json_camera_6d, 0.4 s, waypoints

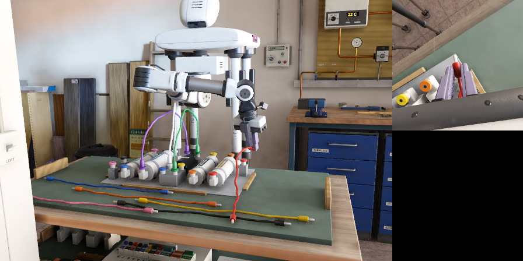R 213 59 1349, 19 90 40, 79 11 -60, 13. Base. Camera 429, -2 -98 -18
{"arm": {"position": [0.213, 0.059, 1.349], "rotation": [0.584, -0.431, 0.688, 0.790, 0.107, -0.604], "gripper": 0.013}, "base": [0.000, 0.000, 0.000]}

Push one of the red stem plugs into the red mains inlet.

{"arm": {"position": [0.209, 0.054, 1.338], "rotation": [0.756, -0.176, 0.630, 0.653, 0.143, -0.744], "gripper": 0.000}, "base": [0.000, 0.000, 0.000]}
